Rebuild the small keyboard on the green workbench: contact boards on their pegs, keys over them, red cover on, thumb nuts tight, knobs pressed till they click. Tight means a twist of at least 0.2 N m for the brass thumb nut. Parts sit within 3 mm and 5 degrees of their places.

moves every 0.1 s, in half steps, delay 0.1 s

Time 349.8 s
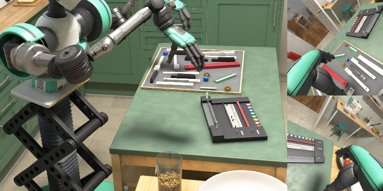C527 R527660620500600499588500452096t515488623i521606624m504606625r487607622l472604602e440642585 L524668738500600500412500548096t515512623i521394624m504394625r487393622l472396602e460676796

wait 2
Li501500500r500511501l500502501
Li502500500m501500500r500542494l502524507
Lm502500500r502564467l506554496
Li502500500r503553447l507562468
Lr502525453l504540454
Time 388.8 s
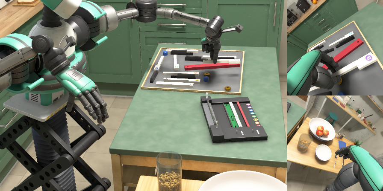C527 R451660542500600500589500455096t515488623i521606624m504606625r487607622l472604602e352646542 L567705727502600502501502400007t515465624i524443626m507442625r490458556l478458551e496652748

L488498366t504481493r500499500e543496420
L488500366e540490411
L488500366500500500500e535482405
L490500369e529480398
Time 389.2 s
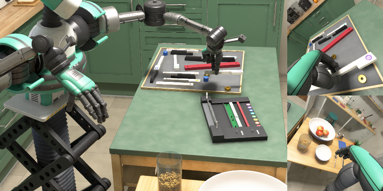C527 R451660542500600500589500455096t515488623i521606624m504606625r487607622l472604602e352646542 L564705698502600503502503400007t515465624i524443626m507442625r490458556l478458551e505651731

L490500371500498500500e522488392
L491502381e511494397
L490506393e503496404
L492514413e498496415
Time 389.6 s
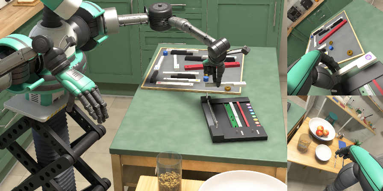C527 R451660542500600500589500455096t515488623i521606624m504606625r487607622l472604602e352646542 L562706668502600503503503400007t515465624i524443626m507442625r490457556l478458551e510648704

L494520435500500498500e494494429
L497524462e494498455
L497524484e498502478
L498518498
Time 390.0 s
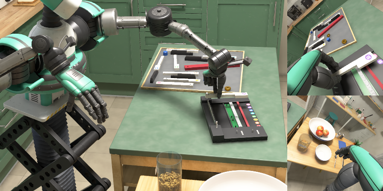C527 R451660542500600500589500455096t515488623i521606624m504606625r487607622l472604602e352646542 L561710656502600504503504400007t515465624i524443626m507442625r490457556l478458551e509647694

hold
hold
L500498500
hold
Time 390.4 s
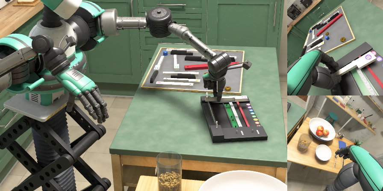C527 R451660542500600500589500455096t515488623i521606624m504606625r487607622l472604602e352646542 L561712656502600504503503400007t515465624i524443626m507442625r490457556l478458551e509648693

L502502498500498502500
L502506498500496504500
L500508500
L500510500500498502500
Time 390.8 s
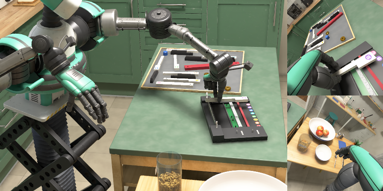C527 R451660542500600500589500455096t515488623i521606624m504606625r487607622l472604602e352646542 L561713656500600503505503400007t515465624i524443626m507442625r490457556l478458551e508649691

L500512500
L500514500
L500516500
L500518500500502498500
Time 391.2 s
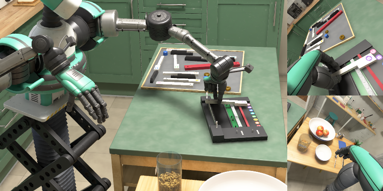C527 R451660542500600500589500455096t515488623i521606624m504606625r487607622l472604602e352646542 L561716656500600503505503400007t516465624i524443626m507443625r490457556l478458551e508650691

L498514500t502482494i498511496m499508497
L498506500500500496500
L500502500
hold
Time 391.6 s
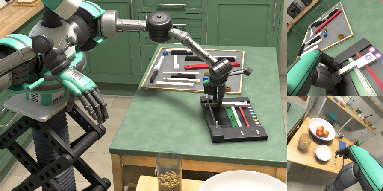C527 R451660542500600500589500455096t515488623i521606624m504606625r487607622l472604602e352646542 L561718656502600504505504400007t515465624i524443626m506442625r490457556l478458551e508651691

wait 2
Lt501490497i499505498m500504498
Lt501500500i500500501m500501500
Lt500501500i500499500m500499500
Lt500502500i500499500m500498500
Li500498499m500498499
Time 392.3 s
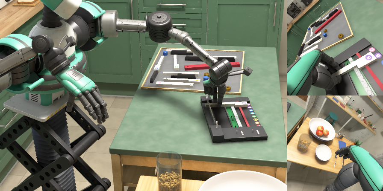C527 R451660542500600500589500455096t515488623i521606624m504606625r487607622l472604602e352646542 L561718656502600504505504400010t515467625i524442627m506441626r490457556l478458551e508652691

Lt500502500i500497500m500497500
Lt500503500i500496500m500497500
Lt500502500i500496500r500501502l500501502
Li500498499m500499500r500501504
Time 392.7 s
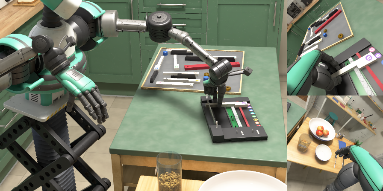C527 R451660542500600500589500455096t515488623i521606624m504606625r487607622l472604602e352646542 L561718656502600504505504400015t515469625i524439626m506438625r490457556l478458551e508651691

Lt500499500r501503505l501502505
Lr500501506l501503504
Lr500500504l501502505
Lr500500504l500501504
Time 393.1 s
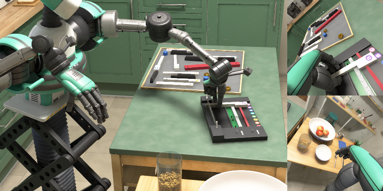C527 R451660542500600500589500455096t515488623i521606624m504606625r487607622l472604602e352646542 L561718656502600504505504400017t515469625i524437625m506437625r490460562l478461556e508651691

Lr500500502
Lr500500502
hold
Lr500500501
L498492502
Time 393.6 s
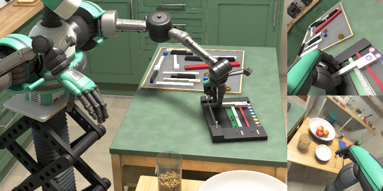C527 R451660542500600500589500455096t515488623i521606624m504606625r487607622l472604602e352646542 L561718656502600504505504400017t515469625i524437625m506437625r490459565l478461559e508651691

L498484502
L500468500
L500452500
L500448500e500468504
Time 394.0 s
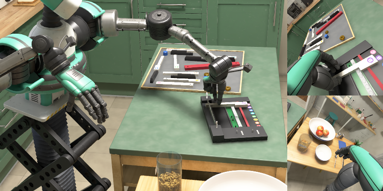C527 R451660542500600500589500455096t515488623i521606624m504606625r487607622l472604602e352646542 L561714656502600504505504400017t515469625i524437625m506437625r490460566l478461559e508650692

L500456500e498466498
L500470500e496472498
L500486500
hold
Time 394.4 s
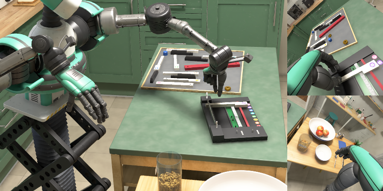C527 R451660542500600500589500455096t515488623i521606624m504606625r487607622l472604602e352646542 L561705656502600503505503400017t515469625i524437625m506437625r490460566l478461559e508643692

L500500500
hold
B501495500
B504483500
L498498496500500500500 B506470500
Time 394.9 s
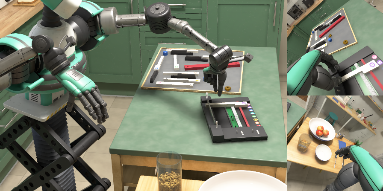C527 R451660542500600500589500455096t515488623i521606624m504606625r487607622l472604602e352646541 L561706656502600503505503400017t515469625i524437625m506437625r490460566l478461559e508643691

B507463500
B507465499
B505477499
L503502510
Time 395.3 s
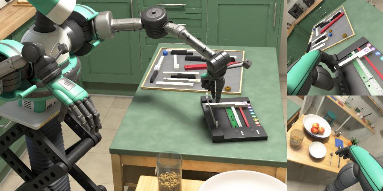C527 R447661527500600500589500455096t515488623i521606624m504606625r487607622l472604602e348646528 L556705640502600504505504400017t515469625i524437625m506437625r490460566l478461559e504643678

hold
hold
hold
hold
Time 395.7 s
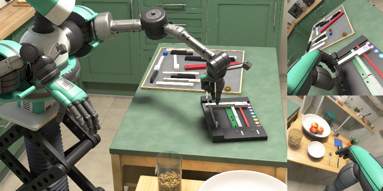C527 R447660527500600499589500455096t515488623i521606624m504606625r487607622l472604602e348646526 L557706641502600503505503400017t515469625i524437625m506437625r490460566l478461559e504643676

hold
hold
hold
hold
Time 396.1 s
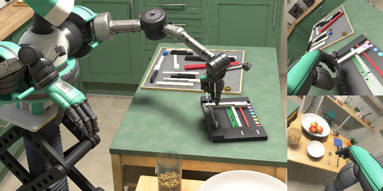C527 R446660525500600500589500455096t515488623i521606624m504606625r487607622l472604602e348646526 L556705639502600504505504400017t515469625i524437625m506437625r490460566l478461559e504643675

hold
L495494512500506500500t500502500i500498500m500498500
L489492529500512500500
L483492559500522500500t500502500m500498500
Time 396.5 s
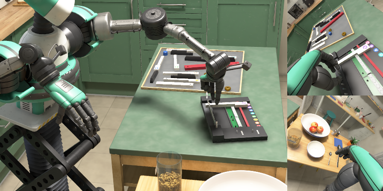C527 R447660526500600500589500455096t515488623i521606624m504606625r487607622l472604602e348646526 L556705640502600503503503400017t515469625i524437625m506437625r490460566l478461559e504643677

L472496584500530500500
L467498603500538500500
L462500611500542502500e471482644
L460500613500544502500
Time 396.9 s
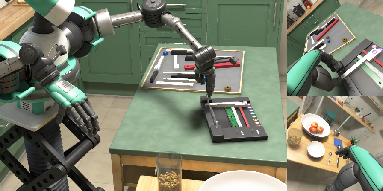C527 R447660526500600500589500455096t515488623i521606624m504606625r487607622l472604602e348646526 L551704656503600503482503402021t515471625i524435625m506435625r490460566l478461559e503638701

L460498613500544502500
L459500615502544502500
L459500615502544502500
L460502613500544502500
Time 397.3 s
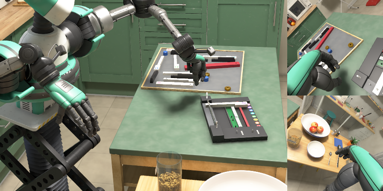C527 R447660526500600500589500455096t515488623i521606624m504606625r487607622l472604602e347646526 L541704683503600501447502415021t515471625i524435625m506435625r490460566l478461559e485643739

L460502613500542502500
L459500615502542500500
L459500617502544500500
L459500619502544502500
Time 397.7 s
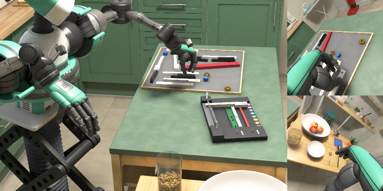C527 R447660526500600500589500455096t515488623i521606624m504606625r487607622l472604602e347646526 L534704704502600500426502433021t515471625i524435625m506435625r490460566l478461559e463657756

L459502619502544502500
L459502617502544502500
L457502615502544500500e371528484
L459500615500544500500e394522478
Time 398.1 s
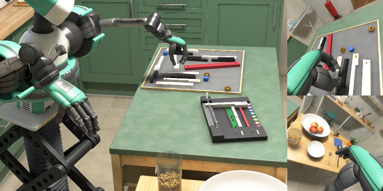C527 R446660526500600500589500455096t515488623i521606624m504606625r487607622l472604602e347646526 L526704728501600500408501461021t515471625i524435625m506435625r490460566l478461559e428669760

L459500615500544500500e418512478
L459502615502544502500e443506483
L460508613502544502500e467508487
L465512603500540500500e487506493
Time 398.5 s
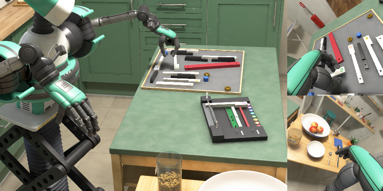C527 R446660526500600500589500455096t515488623i521606624m504606625r487607622l472604602e348646526 L517705753500600500400500492021t515471625i524435625m506435625r490460566l478461559e410672756

L470520592502536500500e496510496
L475530572502528500500
L483536551502522500500
L490536527
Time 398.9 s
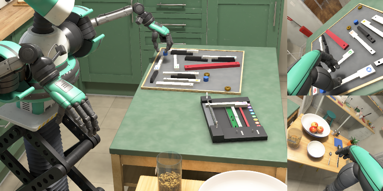C527 R446660526500600500589500455096t515488623i521606624m504606625r487607622l472604602e348646526 L511709772500600499402501518021t515471625i524435625m506435625r490460566l478461559e409674755

L495530512502504502500
L498518504500502500500
L500506500
L500500500500500500500
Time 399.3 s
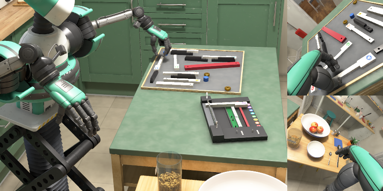C527 R447660526500600500589500455096t515488623i521606624m504606625r487607622l472604602e348646526 L509715776500600500403500524021t515471625i524435625m506435625r490460566l478461559e409676754

hold
hold
hold
L502512496
L503524492
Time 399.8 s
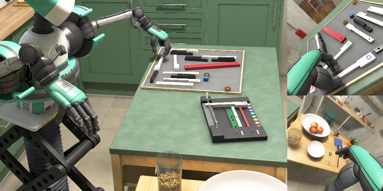C527 R447660526500600500589500455096t515488623i521606624m504606625r487607622l472604602e348646526 L509715776500600500403500524021t515471625i524435625m506435625r490460566l478461559e409676754

L503526494
L500524498
L500518500
L500514500e498494502
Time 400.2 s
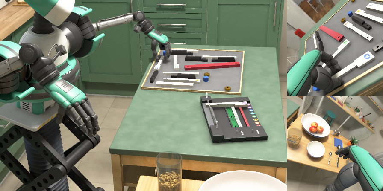C527 R447660526500600500589500455096t515488623i521606624m504606625r487607622l472604602e348646526 L510720775500600500403500524021t515471625i524435625m506435625r490460566l478461559e409677754

hold
hold
hold
Lt500493500i500505500m500505500
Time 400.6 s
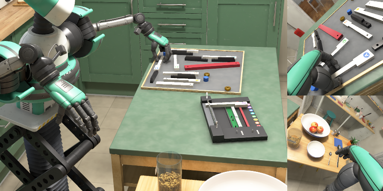C527 R447660526500600500589500455096t515488623i521606624m504606625r487607622l472604602e348646526 L510722775500600500403500524021t515471625i524435625m506435625r490460566l478461559e409676754

hold
Lt500493500i500505500m500505500
Lt500494500i500506500m500505500
Lt500499500i500506500m500501500
